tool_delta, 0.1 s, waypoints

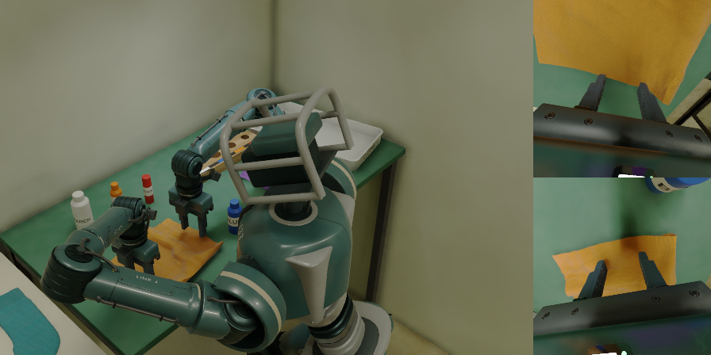R -201 1030 1178, 0 100 0, 84 0 -54, 50. L -312 1030 1001, 0 100 0, 84 0 -54, 50. Base. Camera 1073, 0 59 81, 100 1 0

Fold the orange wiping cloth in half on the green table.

R500494517501500500500 L500493516501500501500 B500500500
